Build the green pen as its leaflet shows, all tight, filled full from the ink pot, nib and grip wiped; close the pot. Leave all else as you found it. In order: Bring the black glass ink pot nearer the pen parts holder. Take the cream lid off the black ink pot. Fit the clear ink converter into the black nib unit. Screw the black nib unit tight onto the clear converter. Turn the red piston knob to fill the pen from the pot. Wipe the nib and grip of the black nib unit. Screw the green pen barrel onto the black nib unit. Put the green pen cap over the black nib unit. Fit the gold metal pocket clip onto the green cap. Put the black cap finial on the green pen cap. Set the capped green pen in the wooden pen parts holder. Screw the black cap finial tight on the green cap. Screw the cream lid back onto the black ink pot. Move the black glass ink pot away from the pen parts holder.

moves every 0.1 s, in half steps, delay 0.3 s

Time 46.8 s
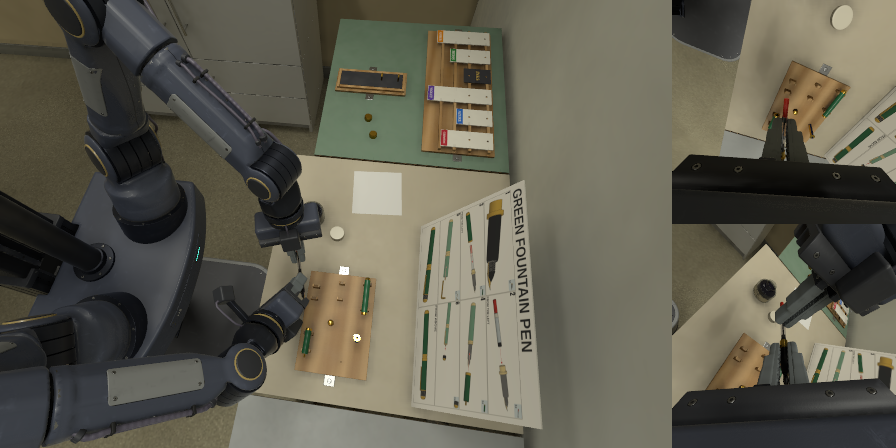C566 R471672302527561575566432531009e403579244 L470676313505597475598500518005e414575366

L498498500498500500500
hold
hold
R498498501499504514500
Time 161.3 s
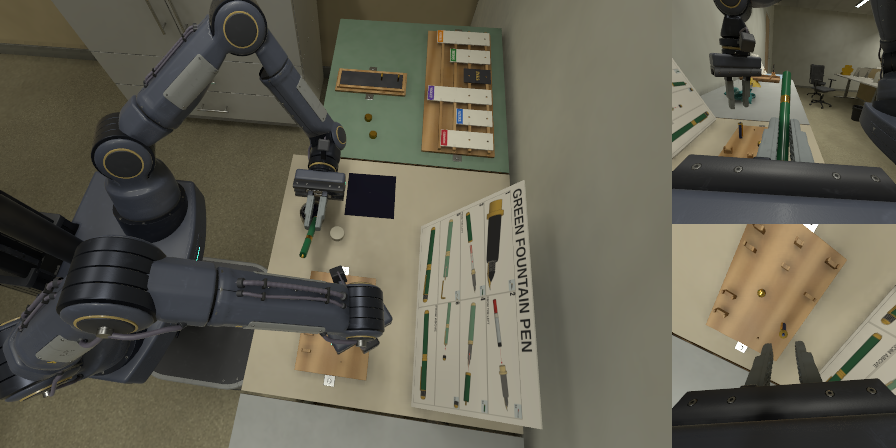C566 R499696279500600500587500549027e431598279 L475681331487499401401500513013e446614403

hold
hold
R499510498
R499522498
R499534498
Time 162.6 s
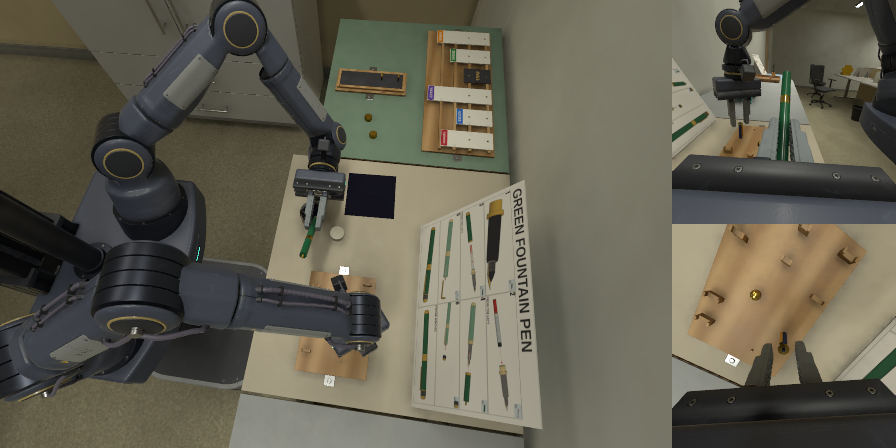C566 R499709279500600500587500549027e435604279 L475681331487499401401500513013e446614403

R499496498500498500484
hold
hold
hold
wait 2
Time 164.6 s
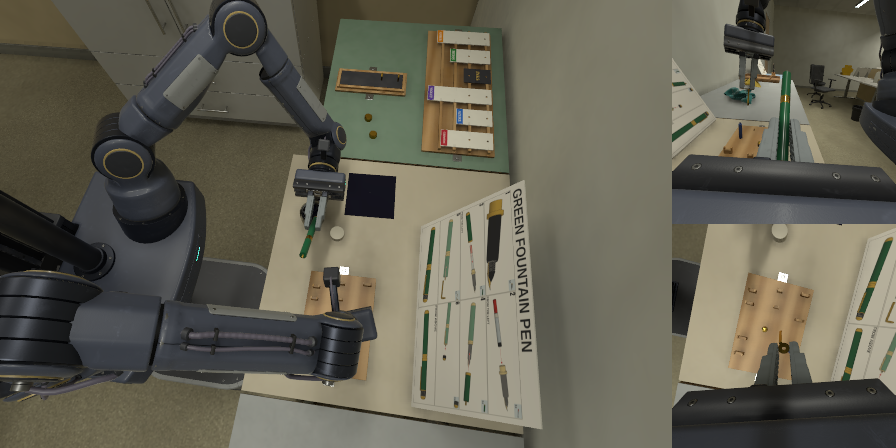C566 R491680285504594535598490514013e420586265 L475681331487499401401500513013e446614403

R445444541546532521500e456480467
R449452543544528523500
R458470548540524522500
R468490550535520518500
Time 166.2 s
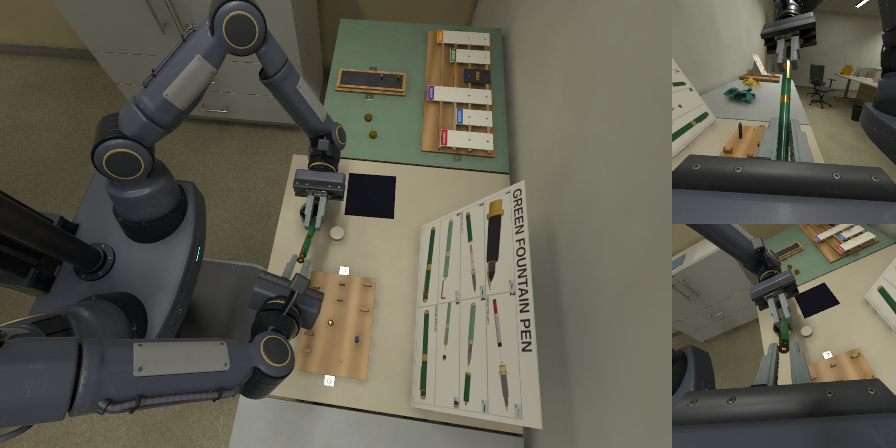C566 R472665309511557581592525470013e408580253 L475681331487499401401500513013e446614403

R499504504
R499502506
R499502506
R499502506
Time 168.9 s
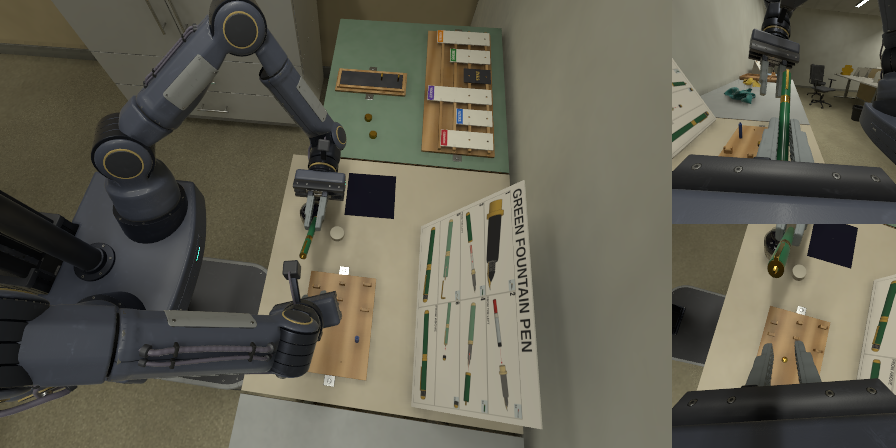C566 R479685294505591540594482529026e416584265 L475681331487500401401500513013e446614403

R510556484464450496500e532536565
R505554487469456499500e530536556
R502552490477468501500e527534541
R499544494488486499500e522528521
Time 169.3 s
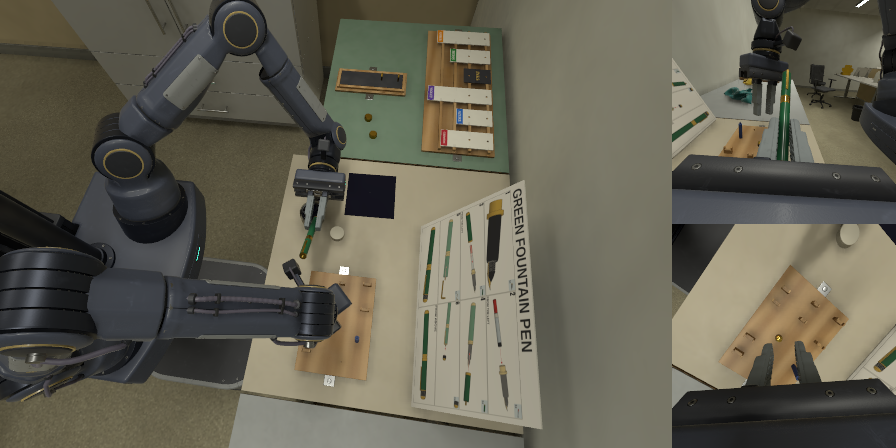C566 R483697290502599516577488563026e422588274 L475681331487500401401500513013e446614403

R499532498
R497514497
hold
hold
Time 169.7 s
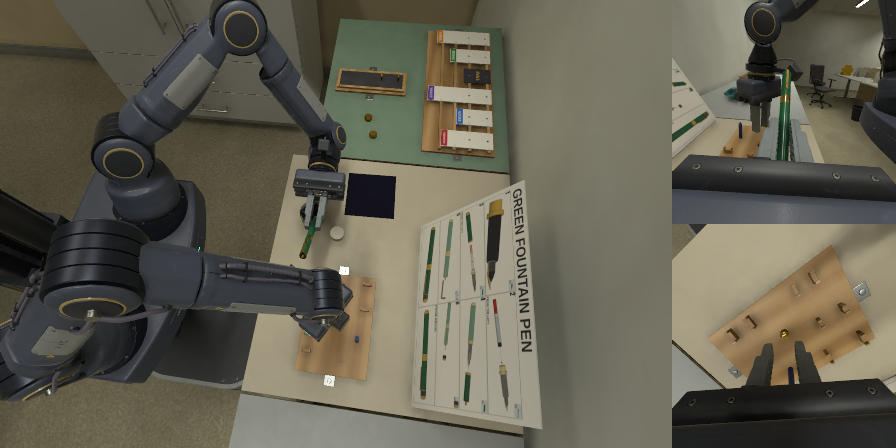C566 R484708288500600500560500580026e427595282 L476681331487499401401500513013e446614403

hold
R500510500
R500522500
R498536500
R498540500
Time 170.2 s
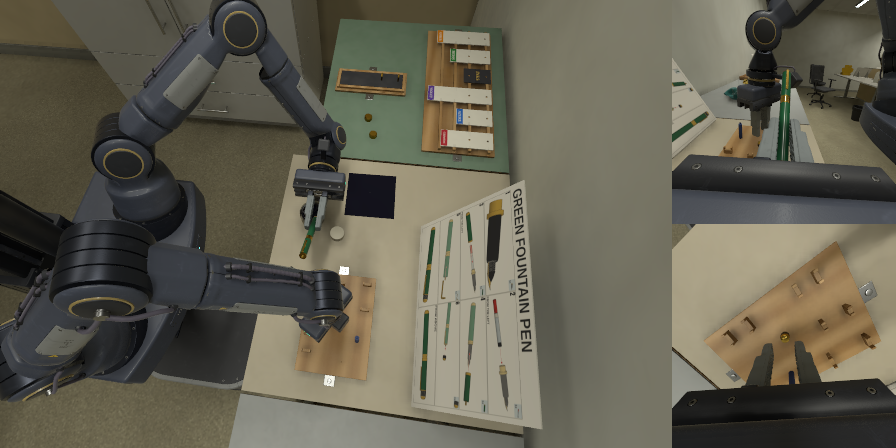C566 R484710288500600500560500580026e428596283 L475681331487499401401500513013e446614403

R498534500
R498522500
R498512500
hold
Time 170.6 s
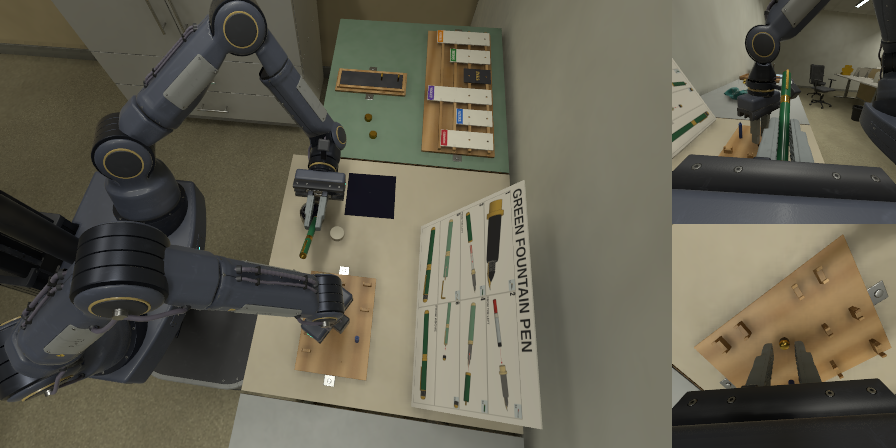C566 R484717288500600500561500580026e431600284 L475681331487499401401500513013e446614403

R499498498
R499498498500500500484
hold
hold
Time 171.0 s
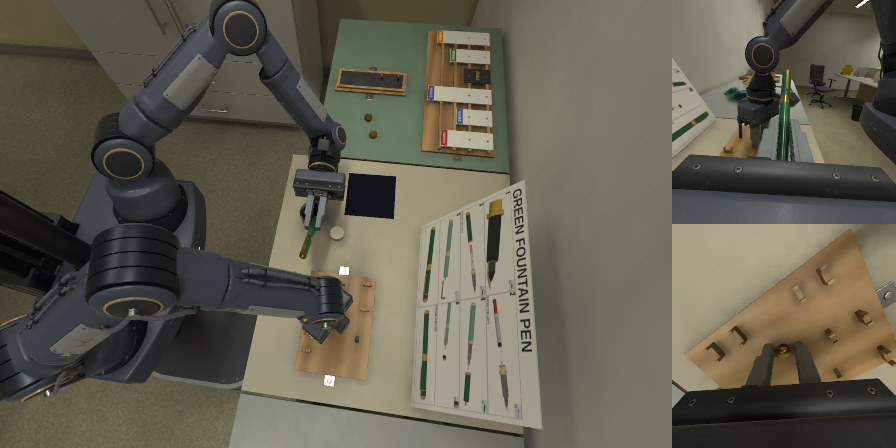C566 R484720289500600500561500580026e433602284 L475681331487499401401500513013e446614403

hold
hold
hold
R496498499502500500496
hold
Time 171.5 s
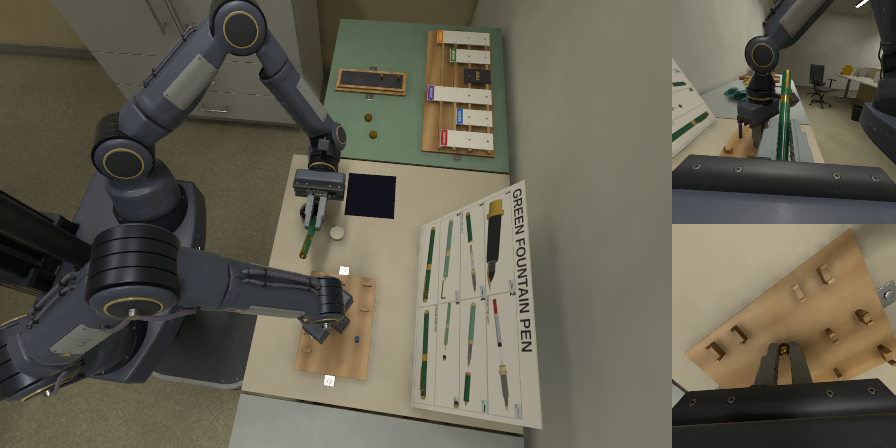C566 R484720289500600500560500580013e433602284 L475681331487499401401500513013e446614403

R499498498
hold
hold
R498474500
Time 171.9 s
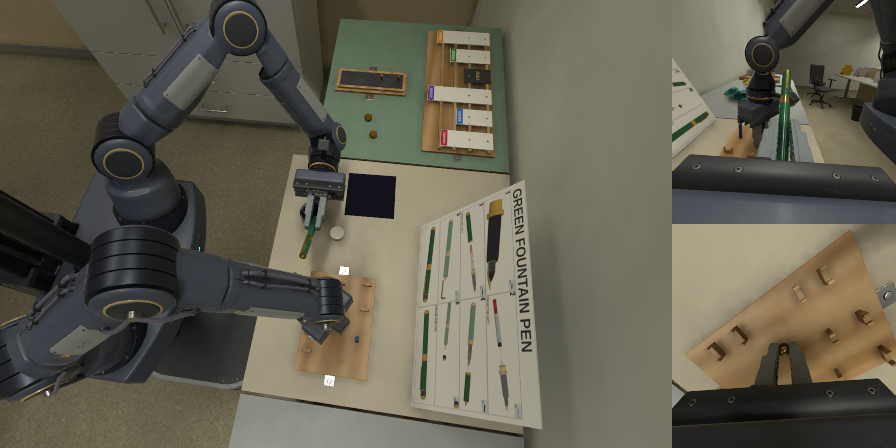C566 R484720289500600500560500580013e433602283 L475681331487499401401500513013e446614403

R498450500500496498500
R496440501509468496500
R495446505515436495500
R495450505521418490500
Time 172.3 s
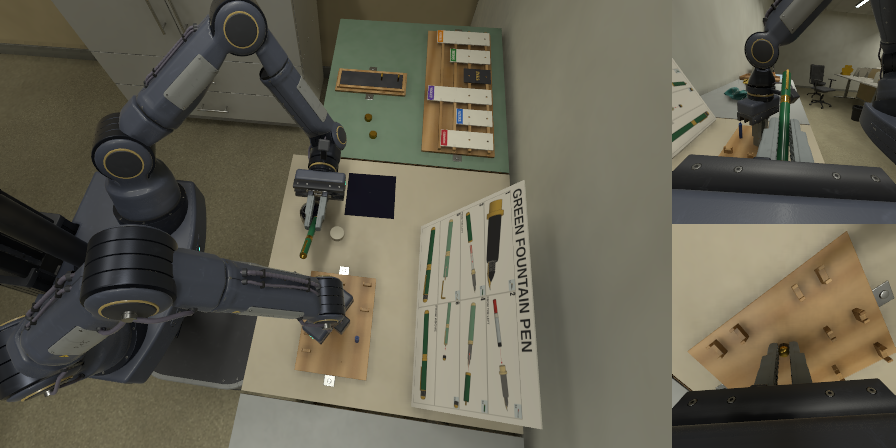C566 R484717289500600501560500580013e432601283 L476681331487499401401500513013e446614403

R492454508522414487500
R489452510523412483500
R488454509521412480500
R488454509522414476500
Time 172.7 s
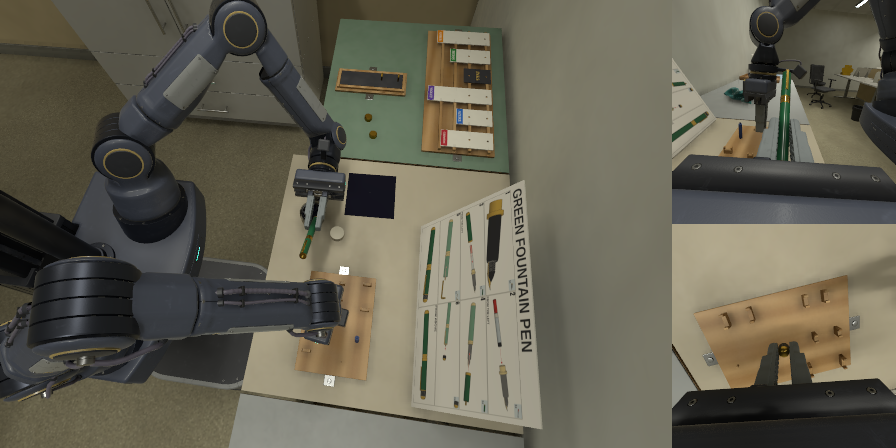C566 R483705290503599514511485598013e427592267 L476681331487499401401500513013e446614403

R488454509521416472500
R487454511520418468500
R487454511519416463500
R487454511519418461500
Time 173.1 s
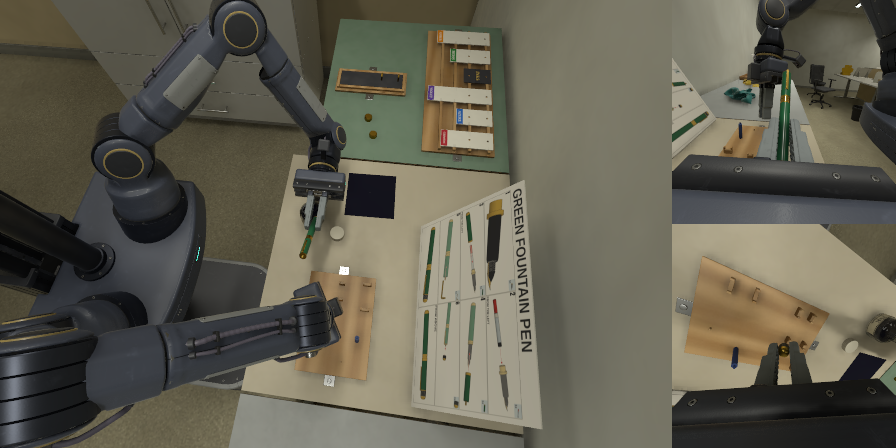C566 R481696292504595530455475586013e423590253 L475681331487499401401500513013e446614403

R485454511518420457500
R485454511519424455500
R485454511518424449500
R485454511517428446500
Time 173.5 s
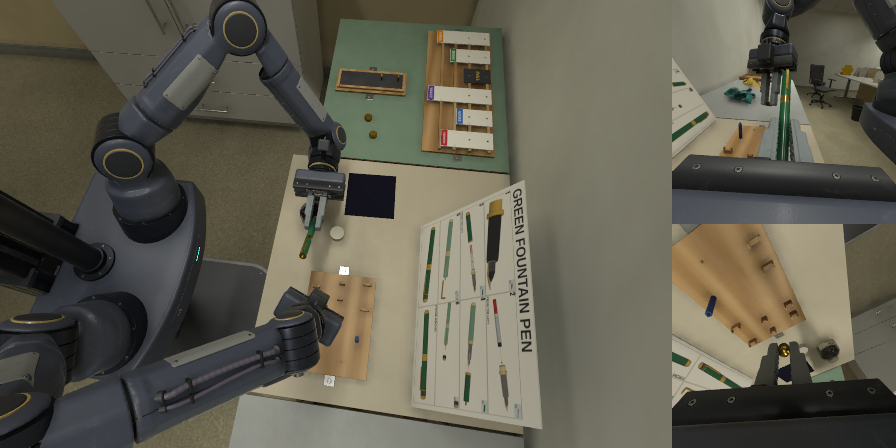C566 R479687295506589546410485541013e418591238 L475681331487499401401500513013e446614403

R485452513518428442500
R485454513516432442500e481524448
R487454513516434438500e483530449
R486454515515436434500e486536447
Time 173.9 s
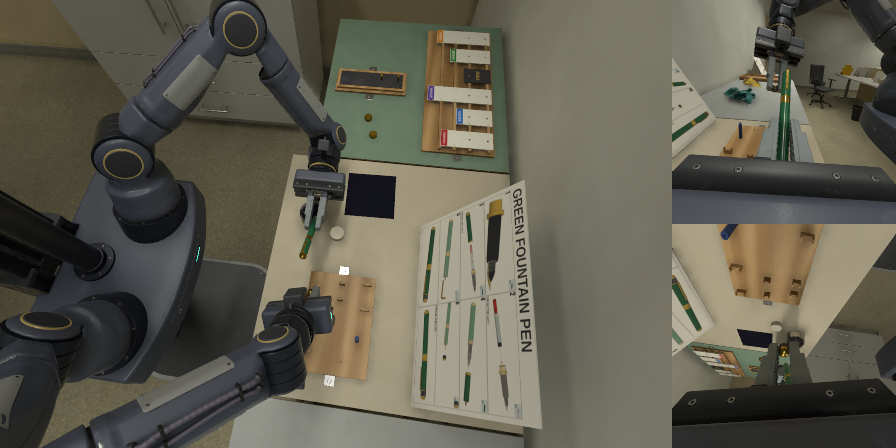C566 R476677297509579561403520488013e413594225 L475681331487500401401500513013e446614403

R484456515516440432500e488544446
R485462519515448436500
R489470522514454442500
R496490528507470461500
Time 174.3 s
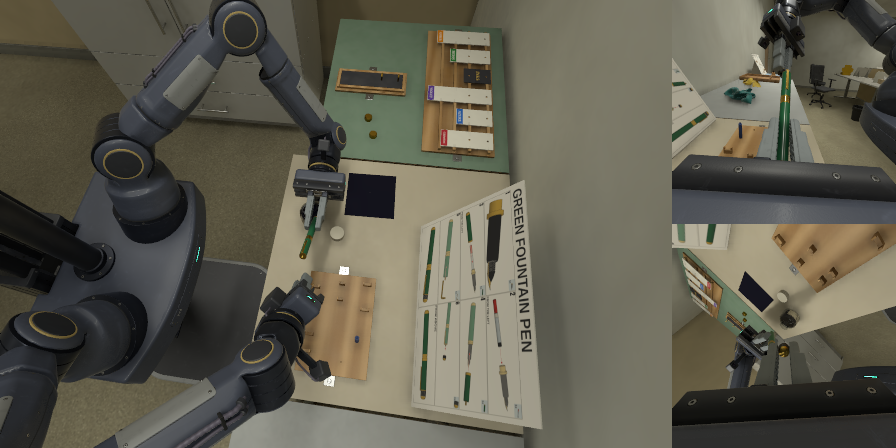C566 R473666300511565575443566451013e408601211 L475681331487500401401500513013e446614403

R499506531504486482500
R499510522
hold
hold
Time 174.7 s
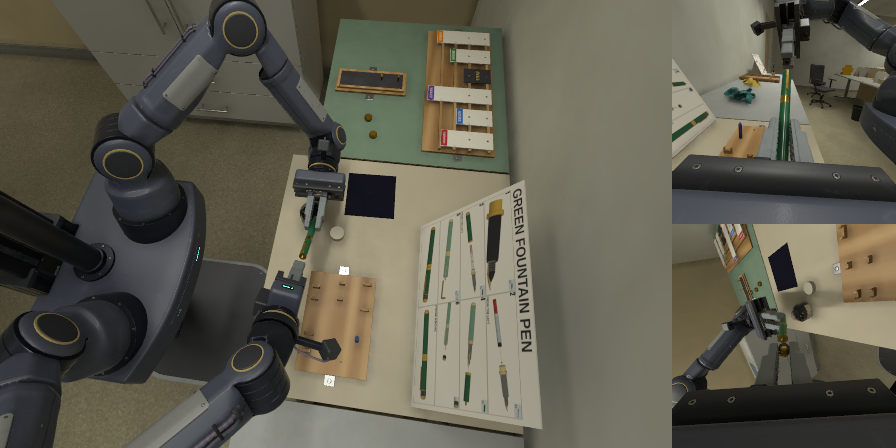C566 R472664306511557581477581446013e410609207 L475681331487500401401500513013e446614403

hold
R499502504
R500506508
R500508510
R500506510
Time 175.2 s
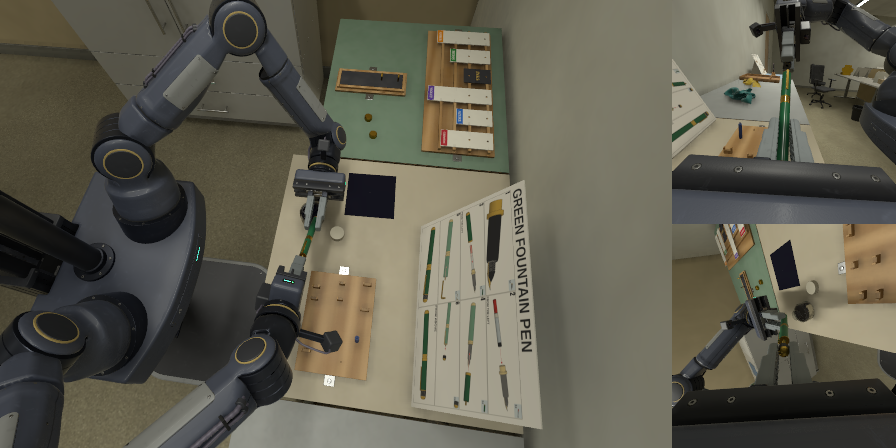C566 R472664307511557581477581446013e411610207 L475681331487500401401500513013e446614403

R500504510
R500504510
R498504508
R499504506
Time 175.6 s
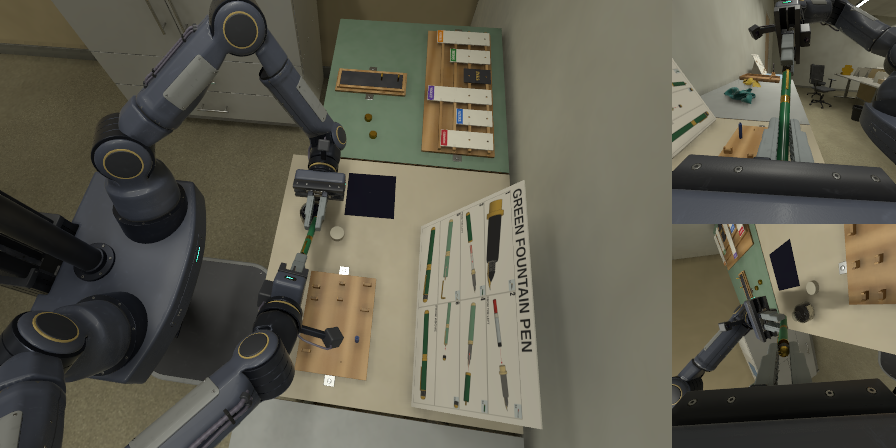C566 R472666309510557581477581446013e413610208 L475681331487500401401500513013e446614403

R499502504
hold
hold
R498500501504526534500
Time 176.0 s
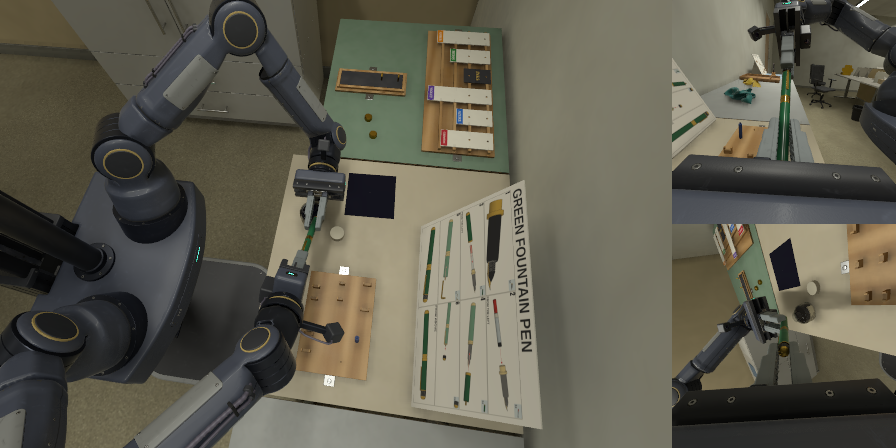C566 R473667311510557581477581446013e414611209 L475681331487500401401500513013e446614403

R498500501508552572500
R498500501510564589500
R498500500512562589500
R498500500512564591500
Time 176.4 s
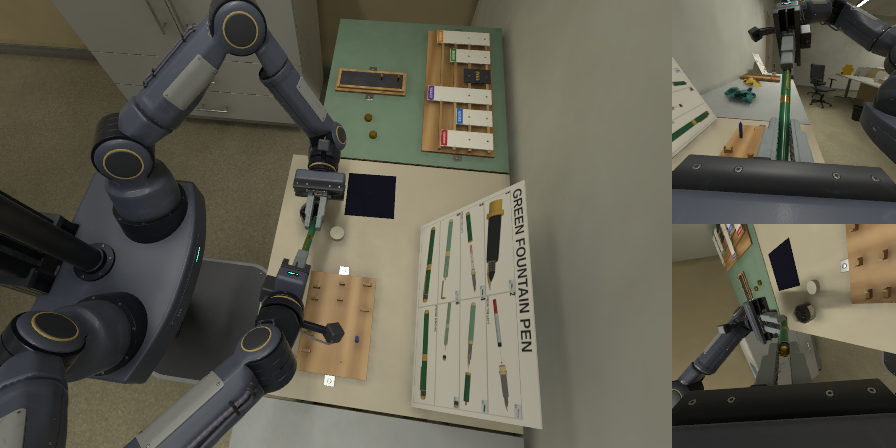C566 R473667311511557582457577452013e414607211 L476681331487500401401500513013e446614403

R498500500512564589500
R498500501511562587500
R498500501512562591500
R498500501512562589500
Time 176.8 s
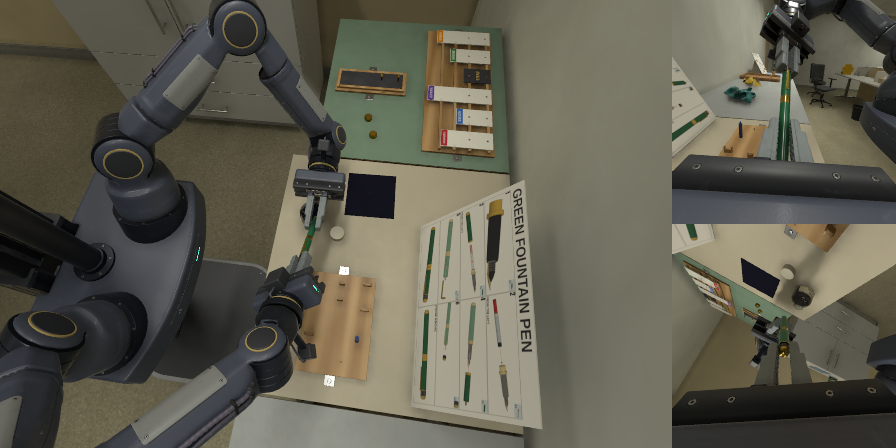C566 R473667311511557581409539485013e413602215 L476681331487500401401500513013e446614403

R498500500513562587500
R498500500512562589500
R498500500512564591500
R498500501510562589500
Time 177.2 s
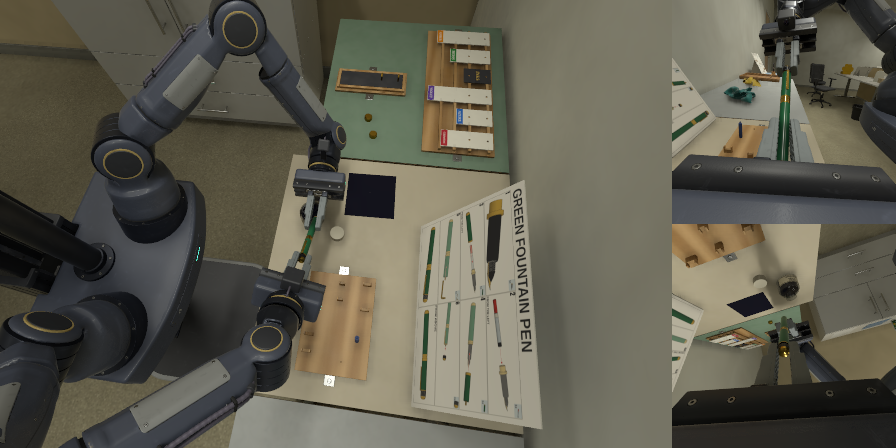C566 R473667311511557581411469534013e411594223 L475681331487500401401500513013e446614403

R498500501511562587500
R498500501512564589500
R496500501512564591500
R498500501512564591500
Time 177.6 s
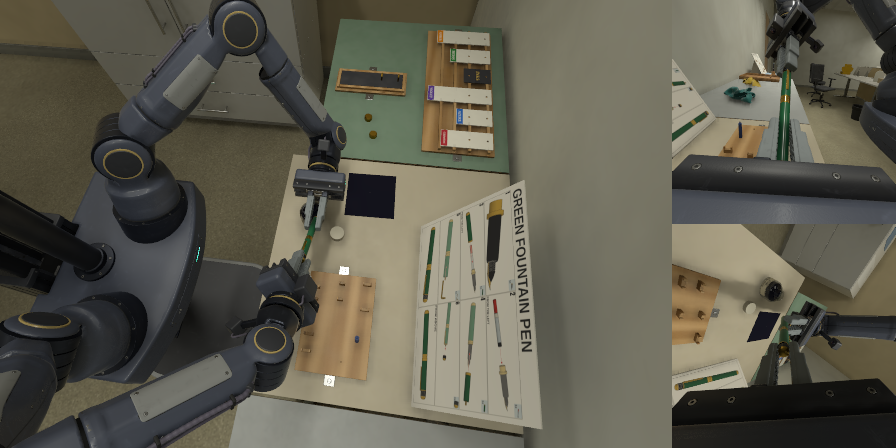C566 R473667311511557581471424558013e411589230 L475681331487500401401500513013e446614403

R498500501512562589500
R498500501513562587500
R498500500512564589500
R498498501512564591500
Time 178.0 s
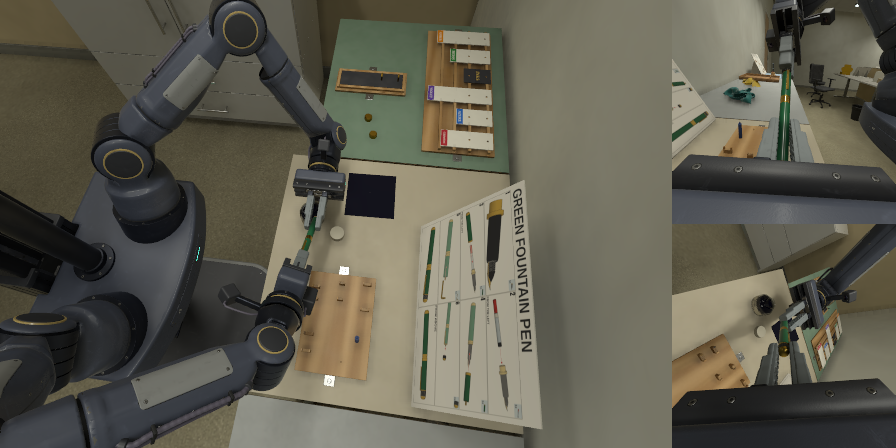C566 R473667311511558581540423549013e410587234 L475681331487500401401500513013e446614403

R498498501513562587500
R498498501512564589500
R498500500514566591500
R498500500512564589500
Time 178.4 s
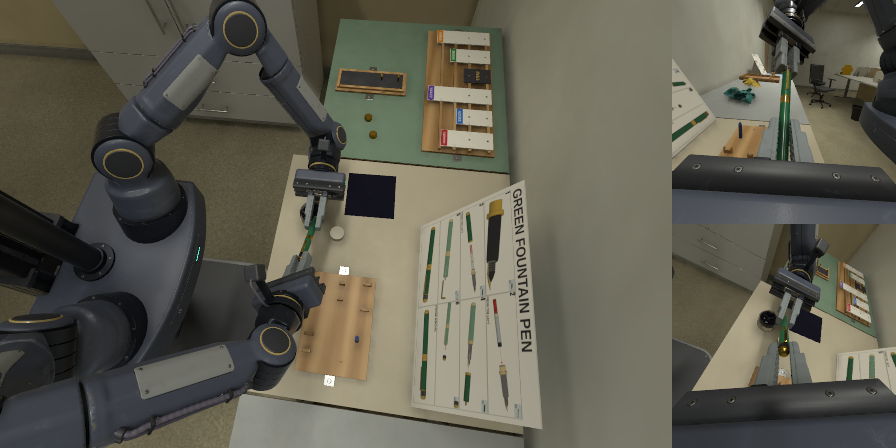C566 R473667311511558581593466512013e410584239 L475681331487500401401500513013e446614403

R498500500512564589500
R498498501513564587500
R498500500512564589500
R498500500512564589500
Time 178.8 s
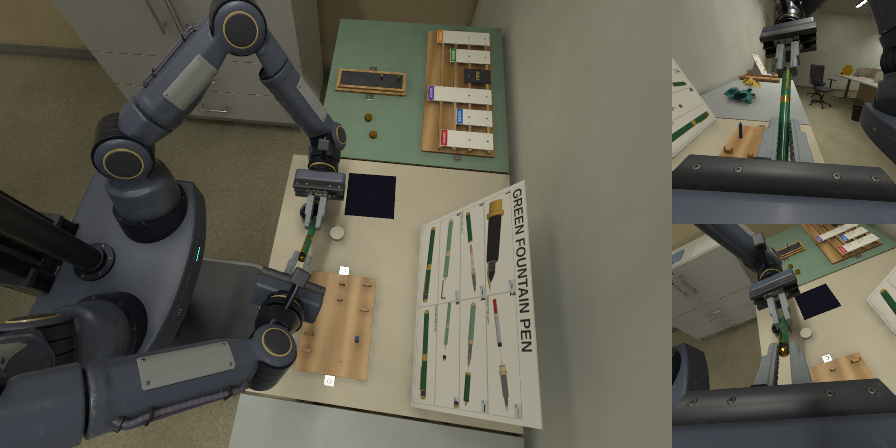C566 R473667311511557581590530467013e410583244 L476681331487499401401500513013e446614403

R498500500512564591500
R498500500512564591500
R498500500511560583500
R498500500508538553500
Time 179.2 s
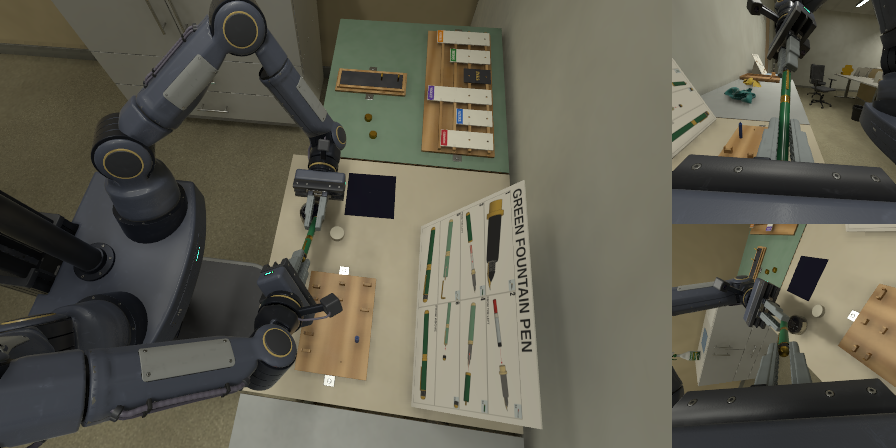C566 R473667311511557581532575443013e410581248 L476681331487500401401500513013e446614403

R498500500502514519500
hold
hold
L499498498500500500511
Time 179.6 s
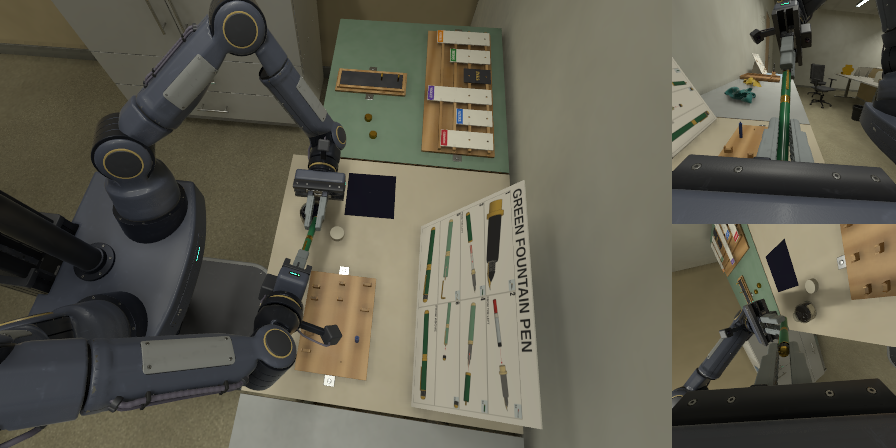C566 R473667311511557581465579450013e409580252 L475681331487500401401500513013e446614403

hold
hold
hold
L496498499
L496492491
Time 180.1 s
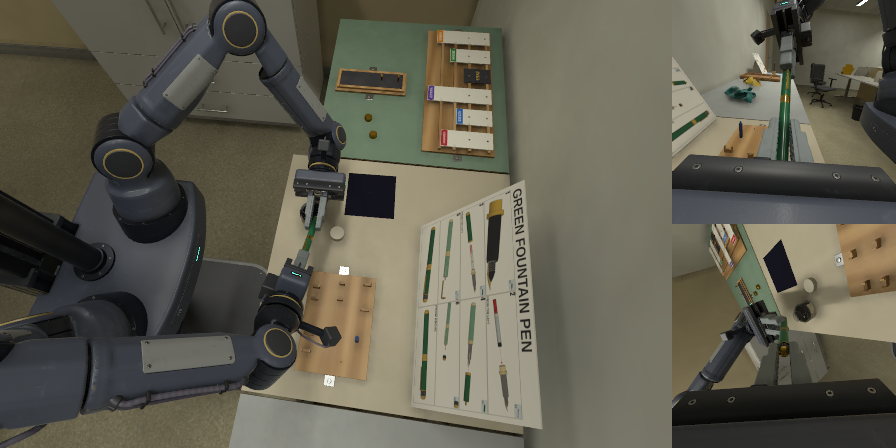C566 R473668311511558581464578449013e409580252 L476681331487500401401500513024e446613403

L497484479
L494476466
L491470459
L492466455
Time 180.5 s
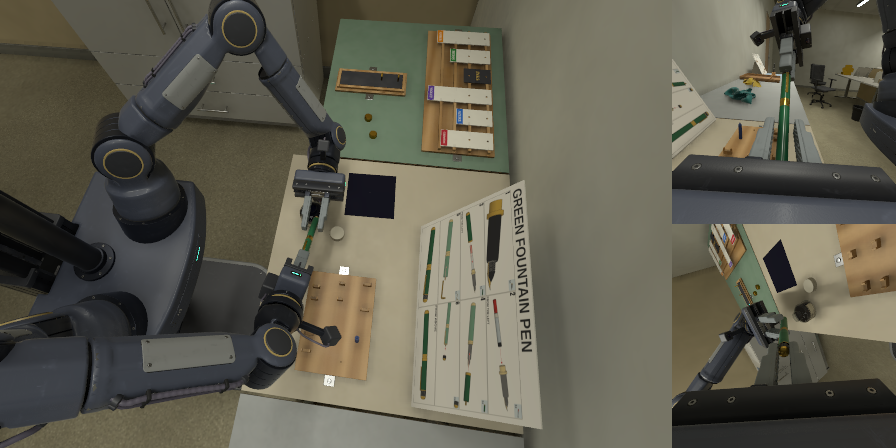C566 R473668311511558581464578449013e409580252 L475680329487500401401500513024e445612402

L492468457
R498498500 L494474466
L495482476
L496490489
